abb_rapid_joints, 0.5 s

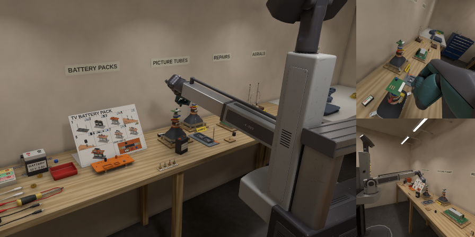R joints -18 100 266 -39 -86 102, 854 132 1072, 34 7 -94, 19 -98 0, 0, tips 21 45 80, 18 51 120, 6 36 87, -8 31 78, -20 32 71. Torso joints 630. Base. Camera -614 856 1603, 84 -41 -35, -43 -90 2
MoveAbsJ [-17.7,99.6,266.5,-39.1,-85.6,101.9], vmax, fine, tool0;
g_MoveTo 0.0;
Set_thumb [21.4,45.1,79.9];
Set_index [17.8,50.7,119.6];
Set_middle [5.8,36.0,86.7];
Set_ring [-8.4,31.0,78.4];
Set_little [-19.7,32.3,70.9];
Set_torso [630.3];
Set_base [0.0,0.0,0.0];

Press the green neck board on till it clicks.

MoveAbsJ [-18.0,100.6,243.2,-39.1,-86.7,101.5], vmax, fine, tool0;
Set_thumb [21.5,45.4,80.0];
Set_index [18.1,49.6,119.2];
Set_middle [6.6,36.1,87.3];
Set_ring [-8.4,31.0,78.3];
Set_little [-19.6,32.5,70.9];
